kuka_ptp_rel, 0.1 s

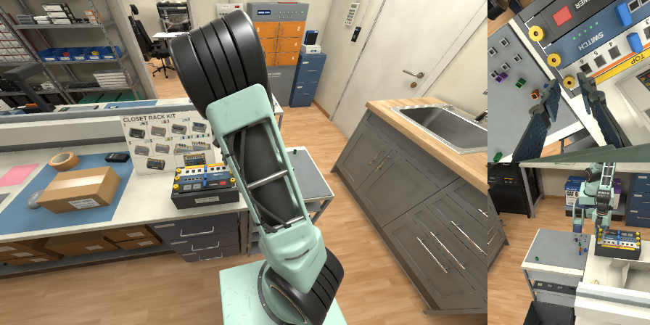R joints -34 30 -34 102 20 53 13, 511 70 147, 0 0 -100, 35 94 0, 31. Torso joints 399. Base. Camera -2 118 676, 67 -14 -72, -21 -98 0

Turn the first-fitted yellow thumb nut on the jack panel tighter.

PTP_REL {A1 0.28, A2 -0.07, A3 0.27, A4 0.60, A5 0.30, A6 -0.95, A7 -0.87}
GRIP(0.2)
